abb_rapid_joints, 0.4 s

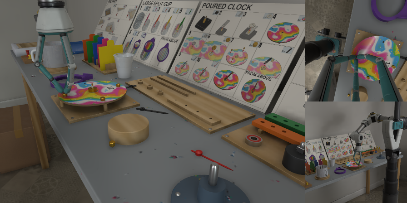R joints 98 0 -120 99 -87 60 -66, 345 125 57, 0 0 -100, 95 -30 0, 4, tips 0 -8 200, 7 4 200, -8 4 200. Torso joints 423. Camera 178 -519 284, 53 75 -39, 82 -58 0
MoveAbsJ [98.2,0.1,-120.0,99.1,-86.9,59.5,-66.2], vmax, fine, tool0;
g_MoveTo 3.8;
Set_thumb [0.0,-7.8,200.1];
Set_index [7.2,4.3,199.8];
Set_middle [-7.6,4.2,199.8];
Set_torso [423.2];

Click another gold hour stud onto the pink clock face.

MoveAbsJ [97.4,-0.2,-120.5,98.5,-87.6,59.0,-66.3], vmax, fine, tool0;
g_MoveTo 0.0;
Set_thumb [0.0,2.7,197.5];
Set_index [-4.4,-2.3,196.5];
Set_middle [4.0,-2.5,196.4];
